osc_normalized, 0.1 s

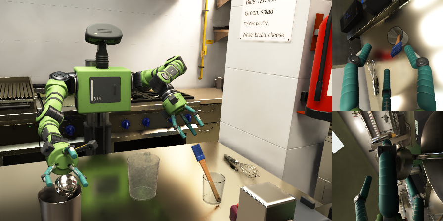R 857 -244 192, 100 9 2, 4 -23 -97, 88. L 716 188 225, 67 32 -67, 16 -95 -29, 72. Camera 1552 -298 538, -88 40 -24, 40 92 4

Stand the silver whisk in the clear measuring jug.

[-0.078, -0.006, -0.001, 0.000, 0.000, 0.000, -0.73, -0.007, 0.066, 0.010, -0.066, -0.013, 0.061, -0.56]
